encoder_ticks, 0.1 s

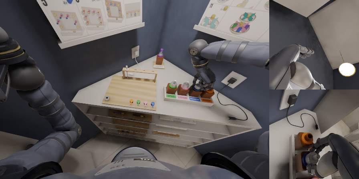R joints 113 53 -123 97 -83 111 -8, 460 -393 987, 1 0 -100, -69 -72 -1, 30, tips 14 23 124, 24 68 126, 6 68 125, -10 41 56, -22 41 51. L joints 30 13 8 141 -27 1 108, 344 218 1436, 32 -63 70, 20 -68 -71, 96, tips 15 12 123, 21 -106 124, 4 -106 125, -13 -107 122, -28 -104 102. Torso joints 688. Camera 126 -4 1393, 62 -3 -78, -4 -100 0
3330,2647,652,3147,1101,3309,1957,30,14,23,124,24,68,126,6,68,125,-10,41,56,-22,41,51,2394,2190,2134,3649,1743,2060,3282,96,15,12,123,21,-106,124,4,-106,125,-13,-107,122,-28,-104,102,688

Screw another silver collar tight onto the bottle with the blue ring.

3361,2694,640,3278,941,3269,1741,37,14,20,124,24,73,126,6,73,125,-10,40,57,-22,41,53,2395,2190,2132,3650,1742,2059,3281,96,15,12,123,21,-106,124,4,-106,125,-13,-107,122,-28,-104,102,688
